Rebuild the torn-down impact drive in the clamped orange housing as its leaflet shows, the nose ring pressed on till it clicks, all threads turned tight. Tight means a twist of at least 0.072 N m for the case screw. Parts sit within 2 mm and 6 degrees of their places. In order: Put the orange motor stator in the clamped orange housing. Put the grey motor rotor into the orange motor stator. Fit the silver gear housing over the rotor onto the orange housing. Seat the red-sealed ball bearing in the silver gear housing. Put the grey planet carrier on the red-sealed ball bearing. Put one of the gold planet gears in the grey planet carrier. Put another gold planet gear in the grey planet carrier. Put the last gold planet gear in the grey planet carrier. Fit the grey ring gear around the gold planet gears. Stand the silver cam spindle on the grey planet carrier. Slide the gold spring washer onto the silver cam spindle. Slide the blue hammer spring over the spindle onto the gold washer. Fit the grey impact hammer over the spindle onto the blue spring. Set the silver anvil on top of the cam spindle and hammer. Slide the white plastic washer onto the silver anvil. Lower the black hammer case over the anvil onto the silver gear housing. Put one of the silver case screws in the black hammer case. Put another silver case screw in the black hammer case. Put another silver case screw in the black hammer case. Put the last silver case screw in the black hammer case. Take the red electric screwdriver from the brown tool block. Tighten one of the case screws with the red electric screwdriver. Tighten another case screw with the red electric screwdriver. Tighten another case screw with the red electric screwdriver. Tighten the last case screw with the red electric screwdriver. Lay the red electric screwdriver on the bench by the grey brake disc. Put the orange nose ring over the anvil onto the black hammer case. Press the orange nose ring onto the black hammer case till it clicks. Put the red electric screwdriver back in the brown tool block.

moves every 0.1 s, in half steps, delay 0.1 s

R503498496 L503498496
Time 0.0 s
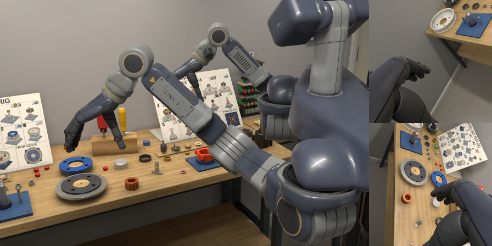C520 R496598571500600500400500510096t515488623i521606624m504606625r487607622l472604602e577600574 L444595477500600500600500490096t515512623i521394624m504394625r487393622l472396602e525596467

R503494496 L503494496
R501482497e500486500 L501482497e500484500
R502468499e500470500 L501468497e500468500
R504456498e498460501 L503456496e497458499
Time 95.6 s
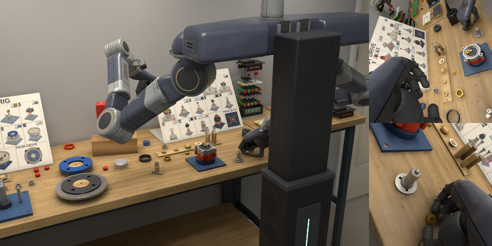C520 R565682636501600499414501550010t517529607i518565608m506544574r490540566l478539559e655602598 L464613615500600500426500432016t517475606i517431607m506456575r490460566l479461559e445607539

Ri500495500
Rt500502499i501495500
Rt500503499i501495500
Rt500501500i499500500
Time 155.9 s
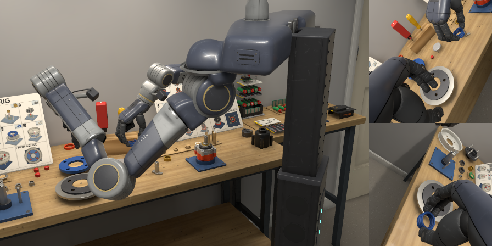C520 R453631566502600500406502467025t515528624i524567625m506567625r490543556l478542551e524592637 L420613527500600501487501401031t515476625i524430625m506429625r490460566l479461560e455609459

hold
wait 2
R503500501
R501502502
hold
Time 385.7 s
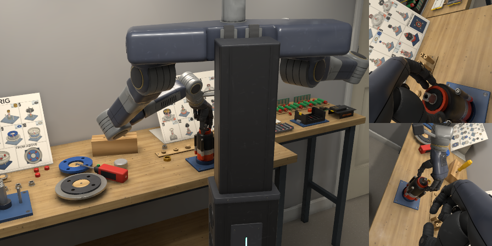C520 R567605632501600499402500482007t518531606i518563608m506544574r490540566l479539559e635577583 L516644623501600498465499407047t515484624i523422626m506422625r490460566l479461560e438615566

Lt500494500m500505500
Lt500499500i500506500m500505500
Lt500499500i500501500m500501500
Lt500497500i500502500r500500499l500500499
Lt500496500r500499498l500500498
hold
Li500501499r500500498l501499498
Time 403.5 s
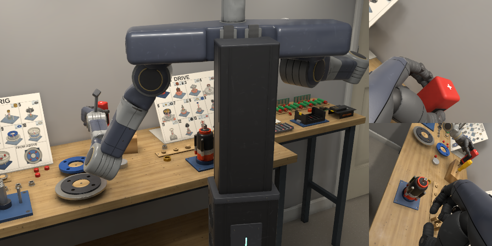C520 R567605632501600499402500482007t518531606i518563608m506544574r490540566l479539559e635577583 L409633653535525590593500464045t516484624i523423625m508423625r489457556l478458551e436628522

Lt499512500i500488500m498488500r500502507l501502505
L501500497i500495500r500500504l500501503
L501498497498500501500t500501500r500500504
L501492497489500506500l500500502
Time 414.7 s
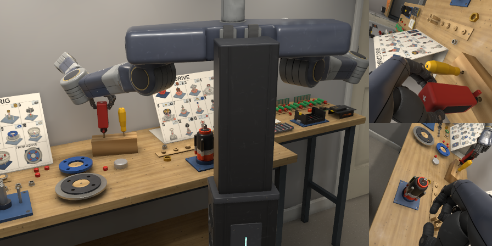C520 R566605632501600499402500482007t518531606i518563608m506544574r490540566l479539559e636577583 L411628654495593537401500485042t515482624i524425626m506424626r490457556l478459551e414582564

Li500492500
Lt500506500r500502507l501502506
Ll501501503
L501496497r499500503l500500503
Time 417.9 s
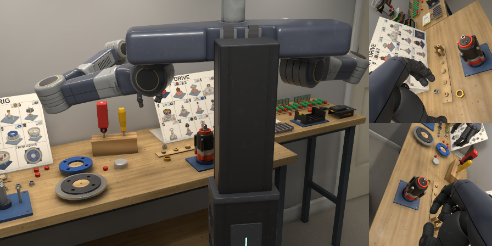C520 R567605632501600499402500482007t518531606i518563608m506544574r490540566l479539559e635577583 L464613616501600500426501433060t515491624i524415626m507415625r490459566l479461559e403580536

hold
hold
hold
hold
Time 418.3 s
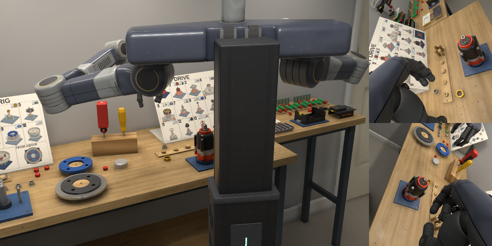C520 R567605632501600499402500482007t518531606i518563608m506544574r490540566l479539559e635577583 L464613616501600500426501433060t515491624i524415626m507415625r490459566l479461559e403580536

done
